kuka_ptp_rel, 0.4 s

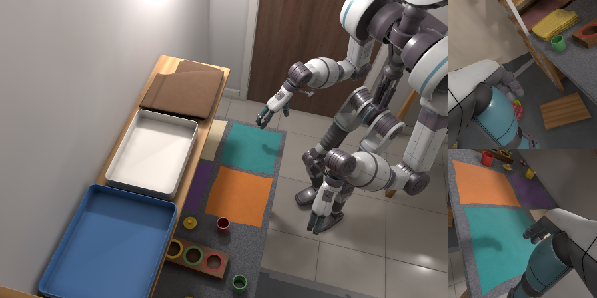R joints -19 7 2 142 5 -78 4, 354 -218 113, 0 0 -100, 100 0 0, 119, tips 21 -14 152, 30 130 154, 6 130 155. L joints 9 16 -8 127 -13 -103 48, 522 289 166, 1 0 -100, -74 -67 0, 84, tips 21 -6 153, 30 -111 155, 6 -111 154. Torso joints 568. Base. Camera 1195 651 1522, -32 -48 -82, -86 50 4

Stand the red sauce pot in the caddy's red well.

R: PTP_REL {A1 0.04, A2 0.02, A3 0.03, A4 -0.05, A5 0.05, A6 -0.02, A7 0.00}
L: PTP_REL {A1 0.04, A2 -0.02, A3 -0.04, A4 -0.05, A5 -0.03, A6 -0.01, A7 0.00}
L: GRIP(84.7)
SET_base({forward 27.8, left 59.4, turn_left -7.02})
